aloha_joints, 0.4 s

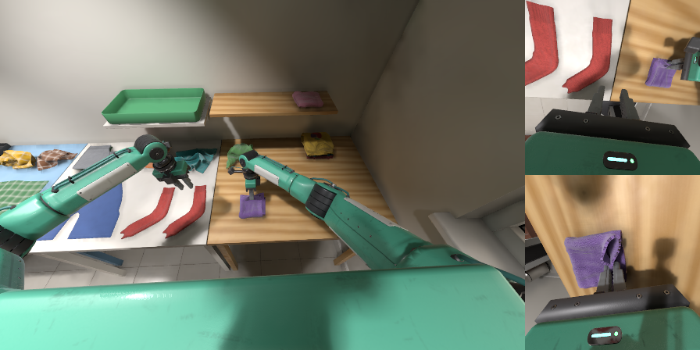R joints 51 -3 -65 44 58 -92 -48, 591 28 35, -34 0 -94, 94 0 -34, 5. L joints 49 54 -58 106 73 -86 44, 546 285 214, 1 -17 -99, 0 -99 17, 30. Torso joints 808. Base. Head -3 52. Camera 131 -1 792, 62 -3 -79, -5 -100 0
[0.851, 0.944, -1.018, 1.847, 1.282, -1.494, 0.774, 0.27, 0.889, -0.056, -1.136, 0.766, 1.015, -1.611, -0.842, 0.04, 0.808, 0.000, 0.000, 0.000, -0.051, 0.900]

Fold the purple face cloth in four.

[0.851, 0.944, -1.018, 1.847, 1.282, -1.494, 0.773, 0.27, 0.886, -0.050, -1.135, 0.786, 1.015, -1.620, -0.831, 0.18, 0.808, 0.000, 0.000, 0.000, -0.051, 0.900]
